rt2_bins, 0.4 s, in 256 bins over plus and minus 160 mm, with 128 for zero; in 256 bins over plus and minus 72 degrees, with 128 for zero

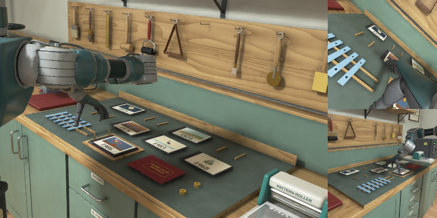R 536 -98 86, 3 1 -100, 83 -56 1, 96, tips 16 -11 123, 24 127 113, 4 127 121, -15 127 113, -28 76 109. Base. Camera -818 -535 612, 95 8 -31, 11 -99 6

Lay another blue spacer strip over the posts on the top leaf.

0 164 176 118 125 128 129 0 128 128 128 128 128 128 128 128 128 128 128 128 128 128 128 128 128 128
